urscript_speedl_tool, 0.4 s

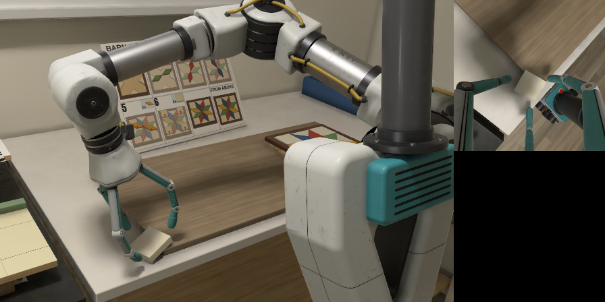R -113 492 698, 26 95 19, 78 -9 -62, 85, tips 0 -48 199, 42 25 200, -43 25 200. Base. Camera 1316, 3 41 91, 100 -7 0

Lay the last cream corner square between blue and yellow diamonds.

speedl(in_tool([0.002, 0.002, 0.031, 0.02, -0.01, 0.01]), a=5)
rq_move(155)
set_thumb([0.000, 0.017, 0.000])
set_index([-0.016, -0.008, 0.000])
set_middle([0.013, -0.009, 0.000])
set_base([0.000, 0.000, 0.000])
